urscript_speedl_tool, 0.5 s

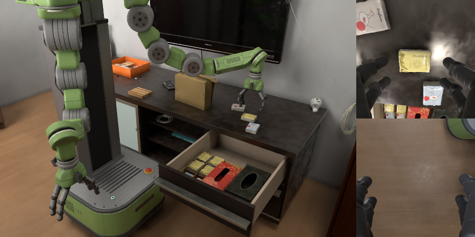R -337 726 778, 0 100 0, 59 0 80, 126, tips 18 -74 147, 18 74 147, -18 74 147, -18 -74 147. L 373 690 1433, 0 100 -1, 87 0 -50, 81, tips 18 48 147, 18 -49 146, -18 -48 147, -18 48 147. Base. Camera 1271, 0 47 88, 100 0 0

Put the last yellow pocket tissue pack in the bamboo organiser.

speedl(in_tool([0.000, 0.000, 0.000, 0.00, 0.00, 0.00]), a=5) # right
rq_move(0) # right
set_thumb([0.000, 0.000, 0.000]) # right
set_index([0.000, 0.000, 0.000]) # right
set_middle([0.000, 0.000, 0.000]) # right
set_ring([0.000, 0.000, 0.000]) # right
speedl(in_tool([-0.011, -0.003, 0.068, 0.00, 0.00, -0.03]), a=5) # left
rq_move(91) # left
set_thumb([0.000, 0.000, 0.000]) # left
set_index([0.000, 0.000, 0.000]) # left
set_middle([0.000, 0.000, 0.000]) # left
set_ring([0.000, 0.000, 0.000]) # left
set_base([0.000, 0.000, 0.000])
